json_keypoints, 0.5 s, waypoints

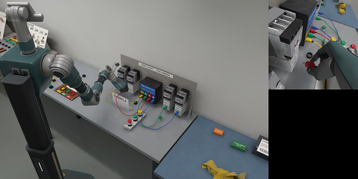R 547 -354 103, 34 -19 -92, -47 -88 1, 3, tips 16 34 124, 16 58 125, 7 45 62, -10 43 56, -22 42 51. Base. Camera -897 -792 1255, 77 20 -61, 23 -97 -2
{"arm": {"points": [507.3, -332.0, 213.4, 552.9, -344.2, 102.5, 542.1, -364.6, 102.7], "thumb": [15.9, 33.6, 124.3], "index": [16.5, 58.2, 125.3], "middle": [6.6, 45.1, 62.3], "ring": [-9.9, 42.9, 55.8], "little": [-21.8, 41.6, 50.5]}, "base": [0.0, 0.0, 0.000]}

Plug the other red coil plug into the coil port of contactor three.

{"arm": {"points": [510.1, -335.4, 207.4, 555.1, -349.0, 96.5, 545.7, -366.6, 96.7], "thumb": [17.6, 47.7, 120.1], "index": [18.5, 44.0, 120.2], "middle": [6.5, 44.6, 63.0], "ring": [-10.2, 42.2, 56.0], "little": [-21.0, 40.5, 51.7]}, "base": [0.3, 0.9, 0.000]}
